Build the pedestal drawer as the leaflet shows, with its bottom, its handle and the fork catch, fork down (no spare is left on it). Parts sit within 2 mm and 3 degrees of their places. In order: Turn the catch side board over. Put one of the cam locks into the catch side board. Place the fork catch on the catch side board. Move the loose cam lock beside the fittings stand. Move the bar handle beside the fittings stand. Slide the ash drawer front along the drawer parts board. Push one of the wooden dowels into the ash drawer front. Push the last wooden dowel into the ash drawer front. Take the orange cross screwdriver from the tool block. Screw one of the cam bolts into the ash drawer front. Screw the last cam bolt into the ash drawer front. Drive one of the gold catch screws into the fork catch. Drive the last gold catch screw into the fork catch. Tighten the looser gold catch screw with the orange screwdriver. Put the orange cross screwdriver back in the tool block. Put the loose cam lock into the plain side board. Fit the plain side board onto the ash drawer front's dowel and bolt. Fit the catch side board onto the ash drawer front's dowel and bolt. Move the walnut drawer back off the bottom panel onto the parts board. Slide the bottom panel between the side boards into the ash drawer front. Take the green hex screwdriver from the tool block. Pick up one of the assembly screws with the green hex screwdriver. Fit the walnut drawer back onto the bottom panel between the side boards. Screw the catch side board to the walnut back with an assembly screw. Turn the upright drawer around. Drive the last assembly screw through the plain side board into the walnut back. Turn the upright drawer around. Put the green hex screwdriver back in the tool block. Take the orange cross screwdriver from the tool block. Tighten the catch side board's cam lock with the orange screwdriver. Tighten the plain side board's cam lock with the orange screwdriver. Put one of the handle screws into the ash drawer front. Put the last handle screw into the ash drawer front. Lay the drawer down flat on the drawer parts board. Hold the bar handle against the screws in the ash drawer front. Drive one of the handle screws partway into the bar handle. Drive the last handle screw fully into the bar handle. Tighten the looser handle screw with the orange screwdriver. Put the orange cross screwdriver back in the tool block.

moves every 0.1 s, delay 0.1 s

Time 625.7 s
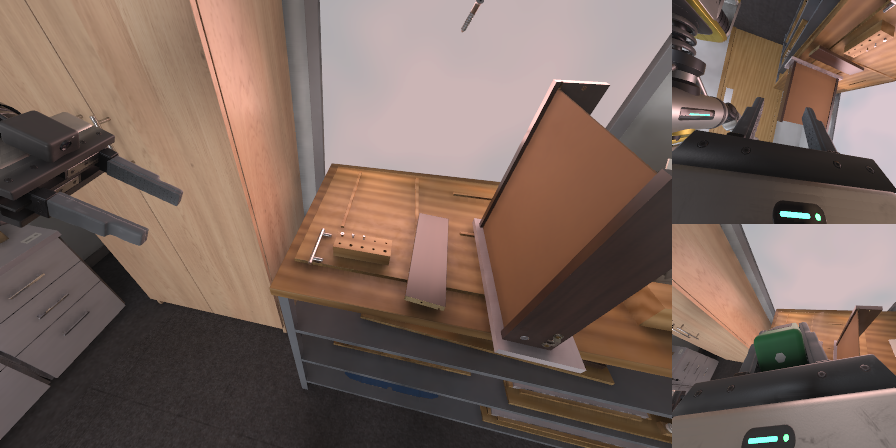C542 R547469329491549587600500510042e607486267 L455544302584554493508500600055e381555253

R500499500
B500500499
B500500494
B500500484
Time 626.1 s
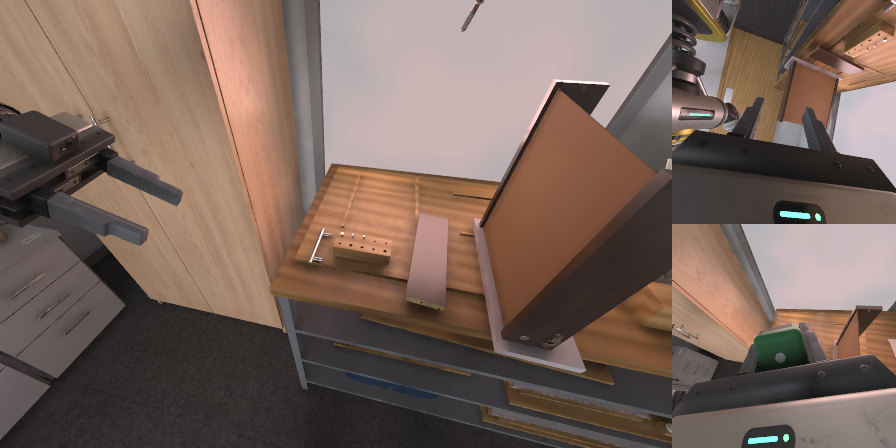C542 R547468329491549587600500510042e607486267 L455544302584554493508500600055e381555253

B500500472
L501500500 B500500460
B500500450
R501499499 B500500442
